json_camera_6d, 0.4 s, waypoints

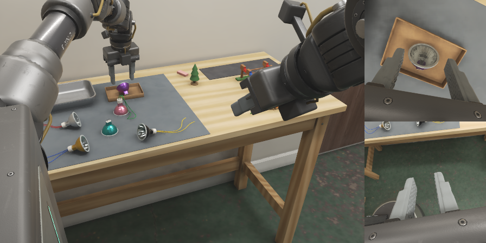R 104 -26 525, -36 25 90, 86 -27 43, 27. L -210 -152 1168, -8 76 65, 87 -27 42, 59. Camera 584, 1 -83 -55
{"right": {"position": [0.104, -0.026, 0.525], "rotation": [-0.353, -0.928, 0.117, 0.863, -0.274, 0.425], "gripper": 0.027}, "left": {"position": [-0.210, -0.152, 1.168], "rotation": [-0.494, -0.595, 0.634, 0.866, -0.270, 0.421], "gripper": 0.059}}

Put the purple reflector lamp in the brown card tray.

{"right": {"position": [0.104, -0.026, 0.524], "rotation": [-0.353, -0.928, 0.116, 0.863, -0.275, 0.425], "gripper": 0.027}, "left": {"position": [-0.210, -0.207, 1.101], "rotation": [-0.495, -0.595, 0.633, 0.865, -0.269, 0.423], "gripper": 0.059}}
